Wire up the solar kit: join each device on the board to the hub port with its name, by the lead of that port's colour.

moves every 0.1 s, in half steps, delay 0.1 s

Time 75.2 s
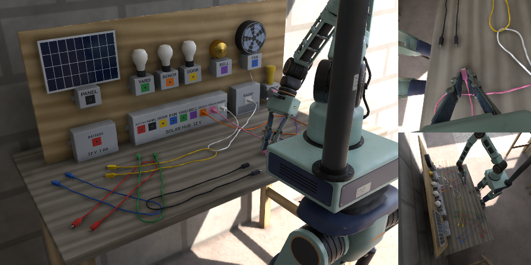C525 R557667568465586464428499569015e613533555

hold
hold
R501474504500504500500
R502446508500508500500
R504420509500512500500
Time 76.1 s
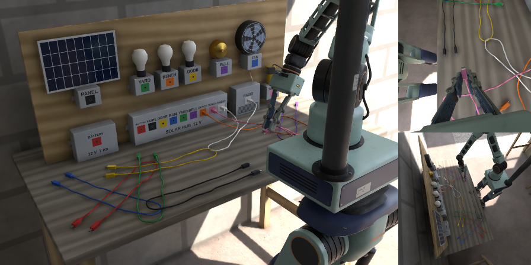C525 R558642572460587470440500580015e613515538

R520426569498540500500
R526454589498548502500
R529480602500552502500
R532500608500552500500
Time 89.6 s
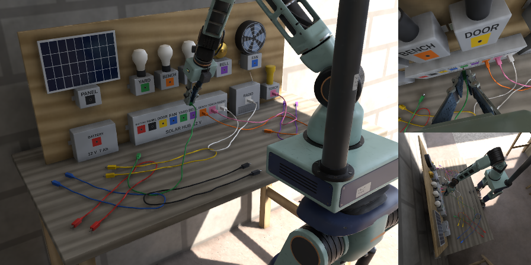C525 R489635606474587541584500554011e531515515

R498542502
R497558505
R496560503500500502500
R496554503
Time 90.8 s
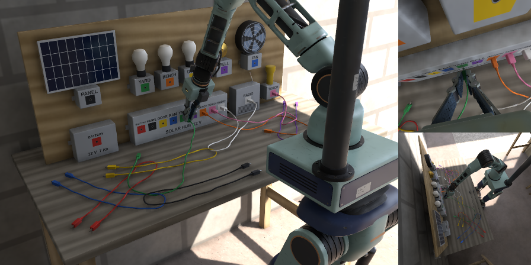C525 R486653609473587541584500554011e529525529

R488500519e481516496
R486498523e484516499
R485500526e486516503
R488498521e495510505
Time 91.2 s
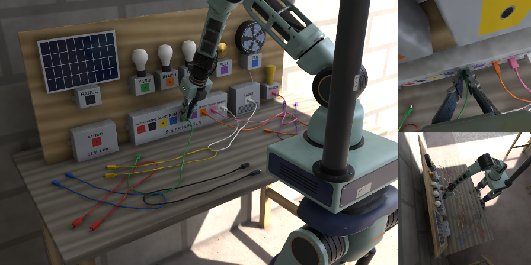C525 R485653612474588539584500554011e525528528

Re501504506
hold
hold
R494498509
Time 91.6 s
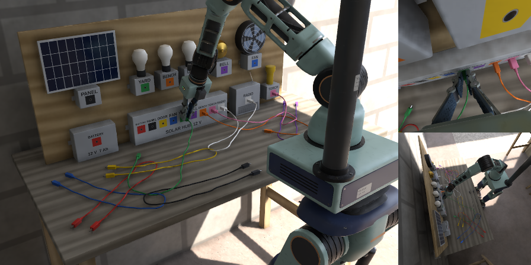C525 R485653612474588539584500554011e525528528

R498500502505500503521
R500500500
hold
R500500498
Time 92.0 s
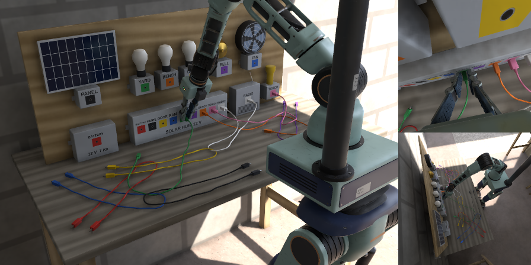C525 R485653612473587541584500554023e527527529

hold
hold
hold
hold
R509482486
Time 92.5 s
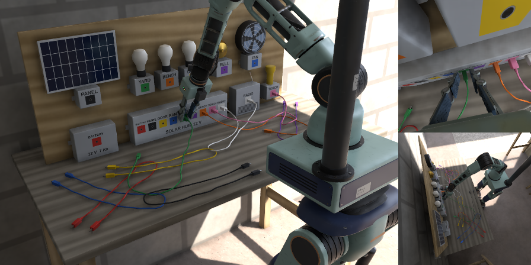C525 R485653612473587541584500554032e528527529

R520462469500502500500
R534452446500510500500
R547460429500522500500
R555480417500538498500
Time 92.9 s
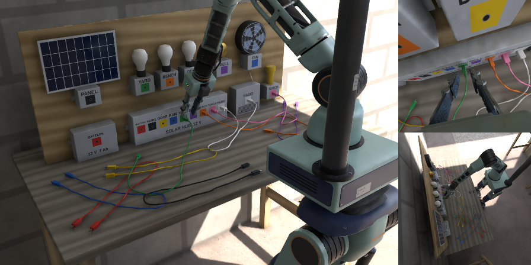C525 R490645603475587542587500550032e532517519

R562498412498552498500
R561506410500556498500e435516362
R566508411500556498500
R566508411502558498500
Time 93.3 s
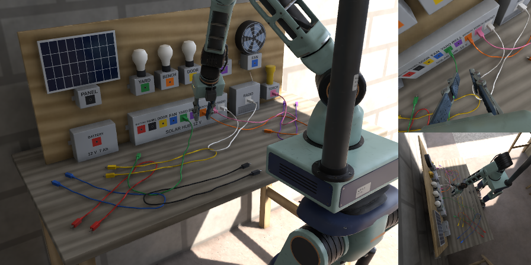C525 R504644584492587548599501516032e521517491

R564506411502558498500
R561502410502558498500
R564502411502556498500
R564504411502556498500
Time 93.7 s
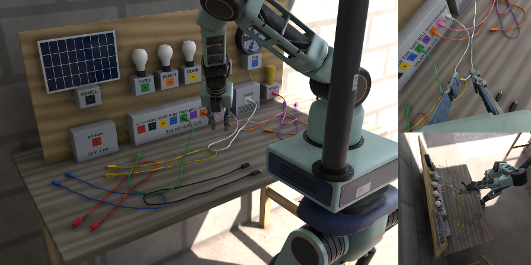C525 R518645565512587547597501474032e513534458

R563506410500558498500e498584392
R563508410500558498500
R563512410500556498500
R560522414500554498500
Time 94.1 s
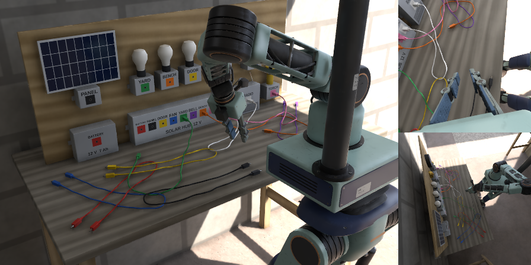C525 R531647545530587539578501437032e515548438

R555530419500550498500e508550458
R542532436500540498500
R528526458500528498500
R514516479498514498500
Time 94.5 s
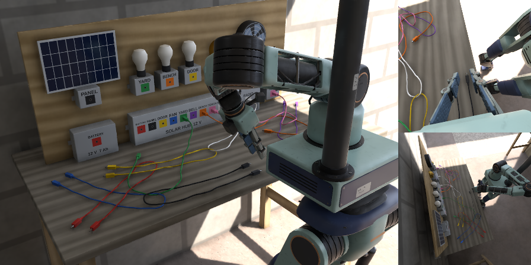C525 R542653530542587527553501416032e517556431

hold
hold
R500500500
hold
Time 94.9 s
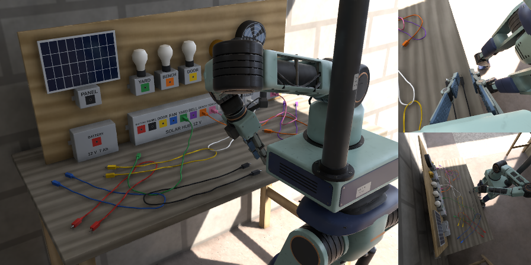C525 R543654529543587525550500414032e516556432

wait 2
R485524507502500498500
R473548516
R475554515502500498500
R486546509
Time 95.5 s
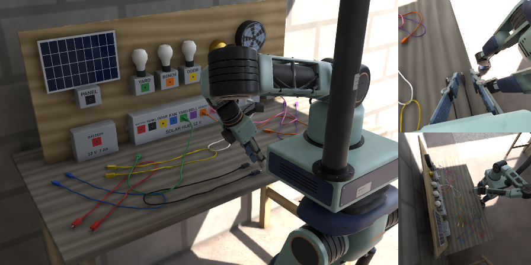C525 R540661531544586526550500414032e512562435

R495530503
R498516500e496514503
R498506500
hold
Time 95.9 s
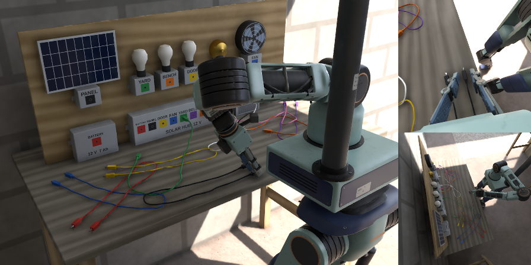C525 R539667531545586526550500414032e510566435

R500500500
R502500500500500500468
hold
hold
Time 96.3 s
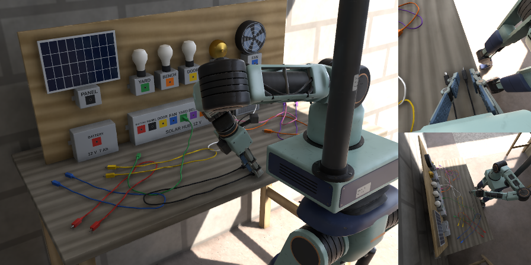C525 R539667531544586526550500414026e511566435

hold
hold
hold
hold
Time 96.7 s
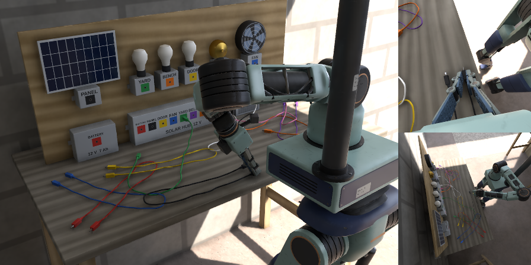C525 R539667531544586526550500414011e511566435

hold
R495474503500494500500
R491444508500486500500
R484418511500480500500
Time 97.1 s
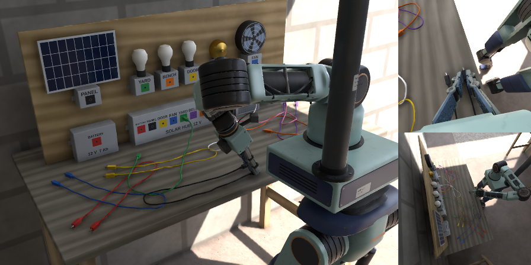C525 R538663532543586527553500415011e513561434

R475404519500474500500e538448476
R458410533500464498500
R438430547502456498500
R421456561502452498500
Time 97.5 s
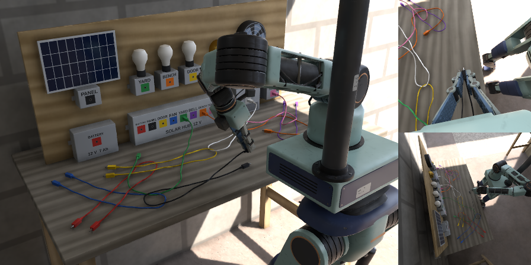C525 R531644537536586536571500430011e519550432

R410478569502448500500
R409492572500446502500
R406494570500446502500e483458559
R404492571500446502500e485458566
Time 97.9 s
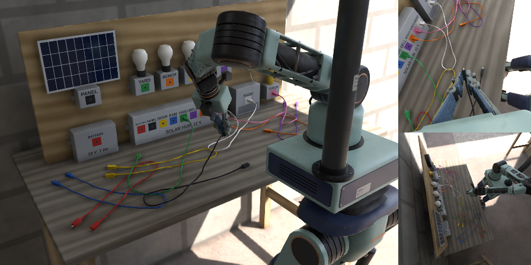C525 R511639552520586547592499462011e516542443

R404492569500446502500
R406492570501448504500
R408494570501448504500
R406494568500446502500
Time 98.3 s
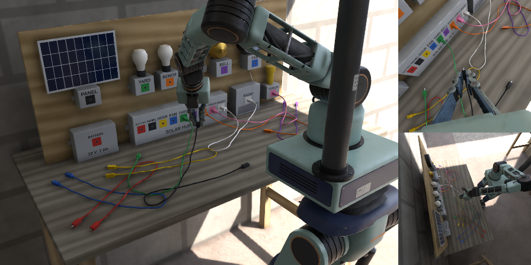C525 R491637567501586551600499500011e514531461

R405492566500446502500
R405490566498448502500
R409490565498450502500e516472619
R427492552501458504500e515484595
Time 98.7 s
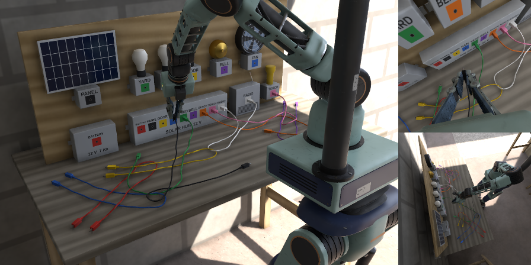C525 R473636579484586548594499533011e514525480

R448494535501470504500e514490569
R471494518500484502500
hold
R498500498500498502500
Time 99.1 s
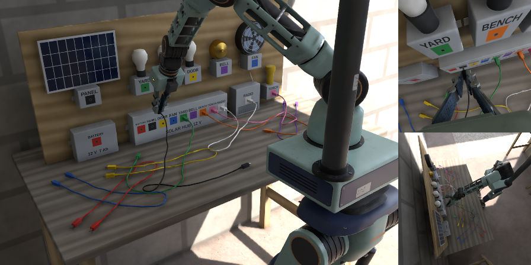C525 R461635588473586543584500554011e516524495

hold
hold
R500502500
hold
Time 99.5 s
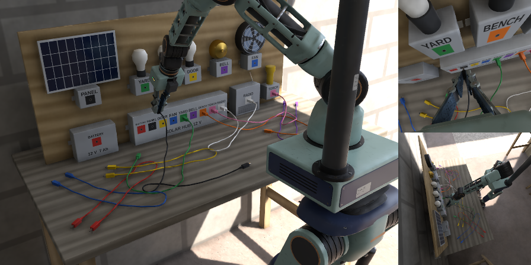C525 R461635588472586543584500554011e517523496

hold
hold
R498520500
R496542501
R495556503
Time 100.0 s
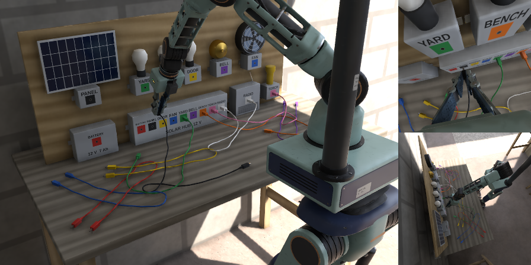C525 R461640588472586543584500554011e515525498

R494560501
R496556499
R496544501
R498528502
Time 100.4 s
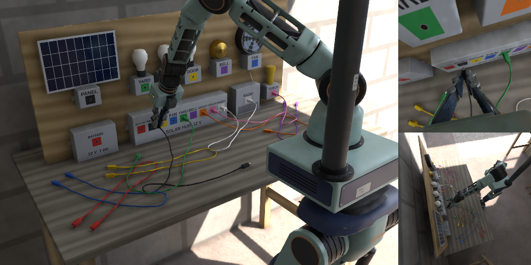C525 R460652588472586543584500554011e512530504

R497512505
R495504507
R494502511
R493500514
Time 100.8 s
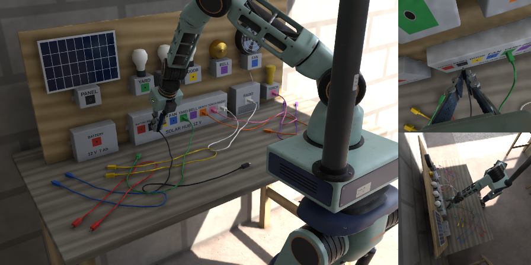C525 R459653590472586543584500554011e512532506

R491498516
R489498517
R488500519
R484500524
